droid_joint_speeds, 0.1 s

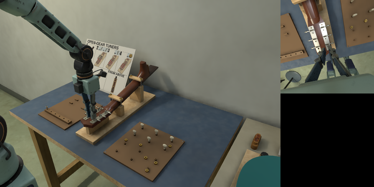R joints -33 22 -22 119 13 40 -4, 433 102 120, 1 1 -100, 10 -99 -1, 14. Torso joints 405. Base. Camera -5 -602 672, 64 59 -50, 67 -74 -2

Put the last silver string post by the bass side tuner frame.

[-0.38, -0.02, 0.06, -0.10, -0.08, 0.11, 0.52, 0.90, 0.000, 0.000, 0.000, 0.00]
